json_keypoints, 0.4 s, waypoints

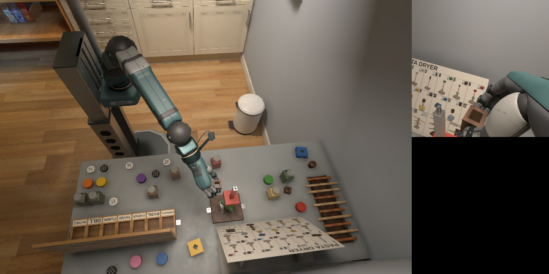R 459 -643 351, 53 -8 -84, -8 -100 5, 25, tips 16 26 124, 21 66 125, 4 65 126. Base. Camera 364 -888 1115, 9 50 -86, 99 -13 3
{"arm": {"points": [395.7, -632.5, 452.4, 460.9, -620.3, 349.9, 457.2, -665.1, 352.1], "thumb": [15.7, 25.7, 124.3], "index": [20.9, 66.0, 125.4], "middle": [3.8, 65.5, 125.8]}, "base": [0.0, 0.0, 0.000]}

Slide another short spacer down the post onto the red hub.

{"arm": {"points": [424.0, -645.9, 471.7, 489.4, -640.5, 370.1, 487.6, -670.4, 371.8], "thumb": [16.5, 38.9, 120.5], "index": [20.1, 57.6, 122.7], "middle": [4.0, 60.6, 123.9]}, "base": [-0.1, 0.0, 0.000]}
